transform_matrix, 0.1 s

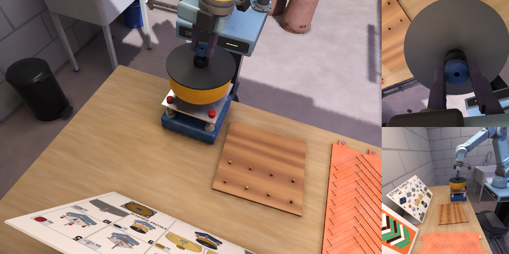R 572 149 251, 15 -3 -99, -21 -98 0, 29. Base. Camera 1016 275 605, -55 -19 -82, -37 93 3
matrix: 0.965 -0.214 0.152 0.572 -0.212 -0.977 -0.033 0.149 0.155 -0.001 -0.988 0.251; gripper: 0.029
base: 0.000 0.000 0.000

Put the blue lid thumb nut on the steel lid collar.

matrix: 0.965 -0.214 0.152 0.572 -0.211 -0.977 -0.031 0.149 0.155 -0.002 -0.988 0.251; gripper: 0.039
